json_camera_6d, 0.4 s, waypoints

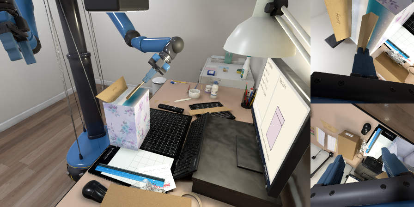R -417 -143 532, 29 94 18, -23 -11 97, 80. L -45 -112 796, -66 75 -4, 75 66 11, 0. Camera 632, -1 -87 -49
{"right": {"position": [-0.417, -0.143, 0.532], "rotation": [-0.927, 0.324, -0.188, -0.234, -0.109, 0.966], "gripper": 0.080}, "left": {"position": [-0.045, -0.112, 0.796], "rotation": [-0.108, -0.048, 0.993, 0.746, 0.656, 0.113], "gripper": 0.000}}

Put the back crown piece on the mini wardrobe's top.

{"right": {"position": [-0.417, -0.144, 0.532], "rotation": [-0.927, 0.324, -0.188, -0.235, -0.110, 0.966], "gripper": 0.080}, "left": {"position": [-0.046, -0.108, 0.798], "rotation": [-0.103, -0.047, 0.994, 0.755, 0.646, 0.109], "gripper": 0.000}}
